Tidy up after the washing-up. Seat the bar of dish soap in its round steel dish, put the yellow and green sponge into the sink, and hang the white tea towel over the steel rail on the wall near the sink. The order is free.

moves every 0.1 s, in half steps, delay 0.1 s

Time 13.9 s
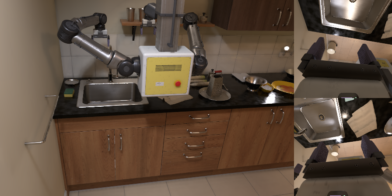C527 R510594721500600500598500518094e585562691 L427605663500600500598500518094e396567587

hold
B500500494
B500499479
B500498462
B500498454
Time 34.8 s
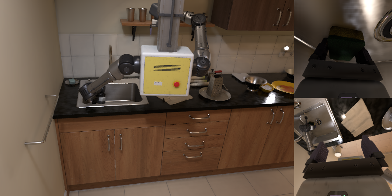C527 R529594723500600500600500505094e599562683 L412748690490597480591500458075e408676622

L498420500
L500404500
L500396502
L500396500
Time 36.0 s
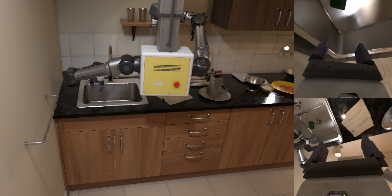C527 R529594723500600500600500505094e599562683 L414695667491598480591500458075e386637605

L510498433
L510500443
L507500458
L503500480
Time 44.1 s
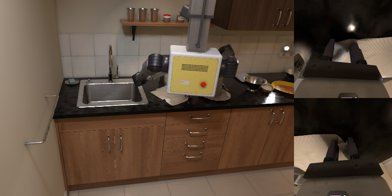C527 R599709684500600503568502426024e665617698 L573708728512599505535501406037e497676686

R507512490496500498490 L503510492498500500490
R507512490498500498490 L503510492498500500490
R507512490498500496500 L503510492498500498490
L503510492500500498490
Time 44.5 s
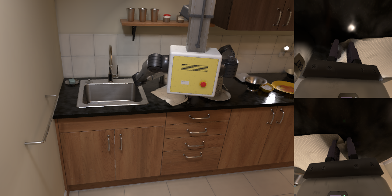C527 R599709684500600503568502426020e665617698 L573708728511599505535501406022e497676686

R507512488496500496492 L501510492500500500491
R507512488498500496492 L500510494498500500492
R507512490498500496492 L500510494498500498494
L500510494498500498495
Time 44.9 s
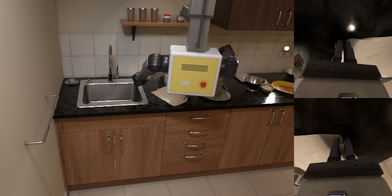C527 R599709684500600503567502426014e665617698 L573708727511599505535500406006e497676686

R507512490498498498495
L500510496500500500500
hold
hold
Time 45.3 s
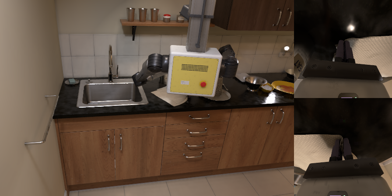C527 R599709684500600503568502427007e665617698 L573708727512599505534500406003e497676686

hold
hold
R502484494 L503482492
R500452500 L505452486
R497422514500500496500 L507422490502498500500
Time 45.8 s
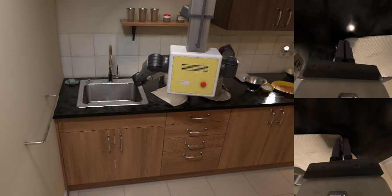C527 R600705683501600502568501427006e666613698 L574704725512599504535500406003e497675687

R498402526504498496500e507416490 L506404500504494500500e500456534
R504396530506494496500e511408483 L504398506506492500500e489426547
R512398531510492495490e518412477 L499400508506488500500e481404553
R514400533512492495500e522418471 L495402514508486501500e483402545
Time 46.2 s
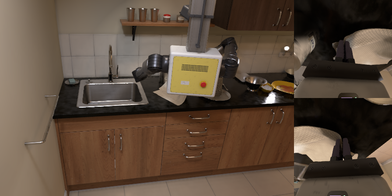C527 R601683689504600507571502429006e669595694 L574682726511599509540504409003e495660696

R516402535512492493500e522422467 L495402518510486501500e488406537
R519402539515492491500e520426465 L497402518512484499500e486406531
R519402539519490491500e518430463 L497404518514482495500e486414523
R517402539521488489500e515430461 L497402518517482491500e489434513
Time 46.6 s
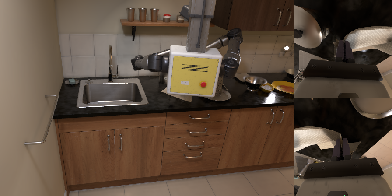C527 R604661698508598519575506435004e673578687 L573661730511597520551512415003e493640703

R517402541521488487500e509436458 L495402516519482489500
R517400543523488485500e507440458 L495402516521482487500e488442507
R517400541525488484500e505442458 L497400516523482483500e482430503
R515400543527490484500e501446458 L497400516525482482500e484440501
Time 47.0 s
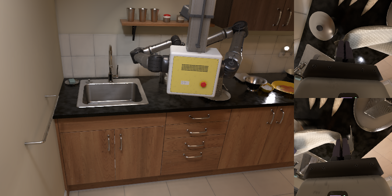C527 R608639706516592536582508443004e675565677 L573639733517592536564518425003e490627704

R515402543527490482500e501450458 L495400514525482480500e488456499
R517404541525488480500e498456462 L497404512523484479500e492464499
R515408539523490481500e498460464 L497408512521484479500e494466498
R512426533521492485500 L497426510519488481500
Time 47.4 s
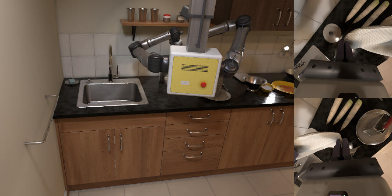C527 R611621714524582552587507450004e675555669 L572621736523582552574520436003e488618704

R509448523515494489500 L498448506515492487500
R505472512509496493500 L498474504
L500490502502498498500
R500502500500500500500
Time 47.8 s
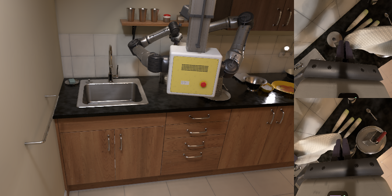C527 R613611719527575561589505454004e675553666 L571611737527575560579519442003e488616704

hold
hold
L500502500
hold
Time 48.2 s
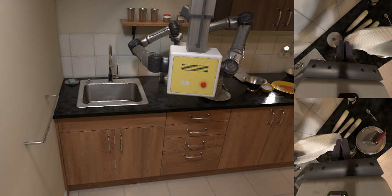C527 R613611719527575560589505454004e675553666 L571611737527575560579519442003e488616704

R500500500 L500504500
hold
hold
hold
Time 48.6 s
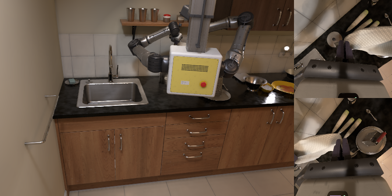C527 R613611719527575560589505454004e675553666 L571611737527575560579519442003e488616704

hold
hold
hold
hold
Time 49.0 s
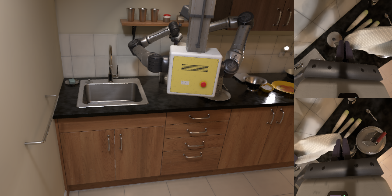C527 R613611719527575560589505454004e675553666 L571611737527575560579519442003e488616704

hold
hold
hold
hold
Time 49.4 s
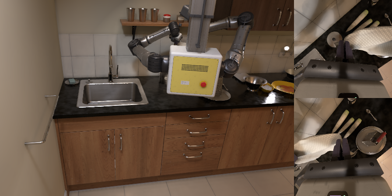C527 R613611719527575560589505454004e675553666 L571611737527575560579519442003e488616704

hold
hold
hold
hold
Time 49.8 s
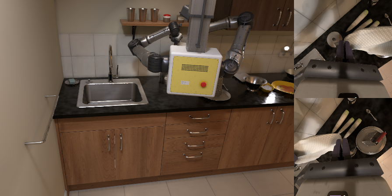C527 R613611719527575560589505454004e675553666 L571611737527575560579519442003e488616704

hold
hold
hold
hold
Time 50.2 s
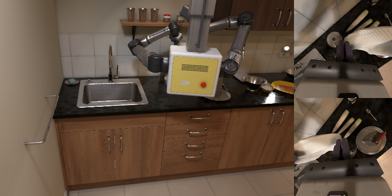C527 R613611719527575560589505454004e675553666 L571611737527575560579519442003e488616704

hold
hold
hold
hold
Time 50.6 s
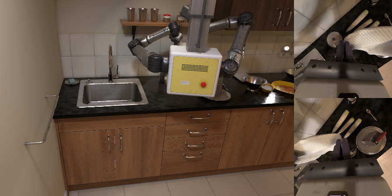C527 R613611719527575560589505454004e675553666 L571611737527575560579519442003e488616704

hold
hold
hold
B500501503
B500501508
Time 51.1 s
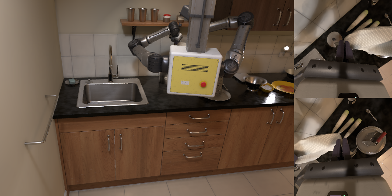C527 R613611719527575560589505454004e675553667 L571611737527575561579519442003e487616704

B499501513
B499502519
B500503525
B499504530
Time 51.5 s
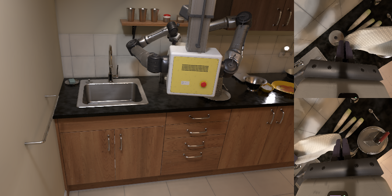C527 R606611720524575562591505459004e670553671 L563612736523575562582519447003e481616698

B499504535
B499505540
B499506545
B499507549
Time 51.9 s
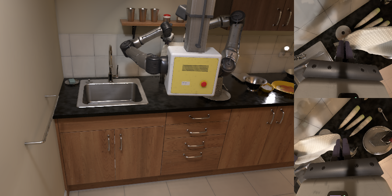C527 R592611722517575564595505468004e659553681 L548611733517575564587519455003e468616686

B499508554
B500509559
B500510563
B500511566
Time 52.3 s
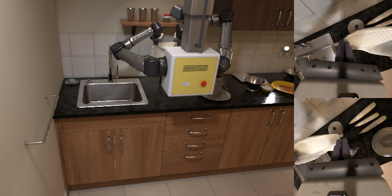C527 R564611721505575566599505487004e640553693 L519611724504575566594519473003e452616664

B501513569
B502513573
B503514576
B504514578
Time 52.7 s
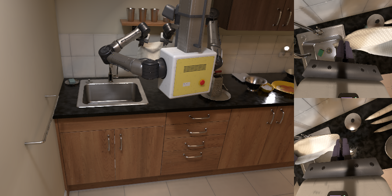C527 R537611716492575566600505506004e613553704 L492611711492575566598519491003e435616635

B505515580
B506515582
B507516584
B508516586
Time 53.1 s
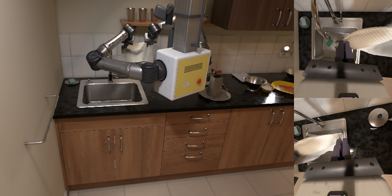C527 R503611704477575562595505530004e579553711 L461611688476575562597519515003e424616600

B509515586
B510514587
B512514587
B513513586
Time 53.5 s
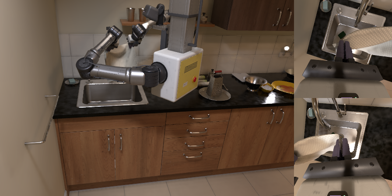C527 R470611683462575554584505554004e542553710 L434611657461575553590519540003e420616563

B513512585
R500500500 B513511585
B513510583
B513509582
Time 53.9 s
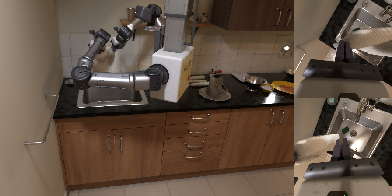C527 R443611658449575542568505573004e506553702 L415611622449575542577519561003e426616529

B513507579
B513506577
B513505574
B512504572
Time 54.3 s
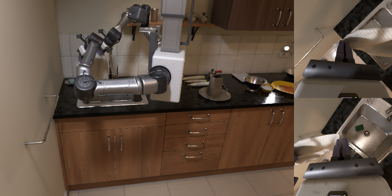C527 R426611630441575529549505587004e476553689 L406611589440575528560519578003e439616501

B511503568
B510502564
B509501561
B508501557
